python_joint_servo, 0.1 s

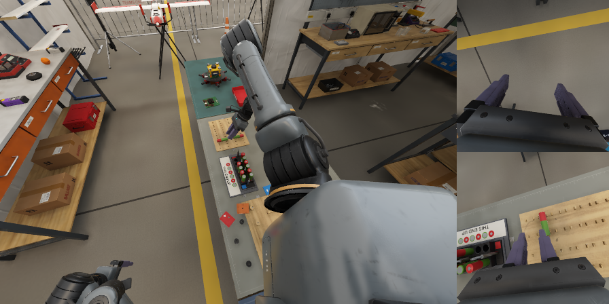R joints 132 56 109 100 68 14 -77, 204 -629 78, 50 24 -83, 30 -95 -10, 27. L joints 28 -8 -29 79 22 -108 8, 534 30 20, 0 0 -100, 0 100 0, 94. Torso joints 444. Base. Head -85 55. Camera 166 -72 717, 5 -57 -82, -100 -8 0
right.servo_j([2.298, 0.985, 1.894, 1.738, 1.182, 0.248, -1.337])
right.gripper.move(0.027)
left.servo_j([0.481, -0.143, -0.503, 1.372, 0.380, -1.881, 0.147])
left.gripper.move(0.094)
torso.move(0.444)
base.move(0.000, 0.000, 0.000)
head.move(-1.490, 0.964)

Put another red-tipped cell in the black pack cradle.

right.servo_j([2.353, 1.129, 1.892, 1.615, 1.248, 0.255, -1.399])
left.servo_j([0.482, -0.143, -0.505, 1.373, 0.380, -1.883, 0.148])
head.move(-1.488, 0.964)
